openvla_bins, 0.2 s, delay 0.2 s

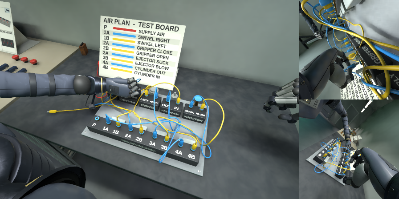R 313 38 375, -36 42 83, -88 -44 -16, 13, tips 17 27 106, 17 67 108, 6 43 74, -10 40 66, -22 39 60. L -56 -65 635, 59 -38 71, -78 -46 41, 1, tips 18 -34 107, 19 -56 109, 7 -45 63, -10 -44 55, -22 -42 50. Base. Head 26 49. Camera 522, 0 -66 -75

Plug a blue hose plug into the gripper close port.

128 128 128 128 128 128 35 128 128 128 128 128 128 128 128 128 128 128 128 128 128 128 126 130 128 128 128 128 0 128 128 128 128 128 128 128 128 128 128 128 128 128 128 128 128 128 128 128 128
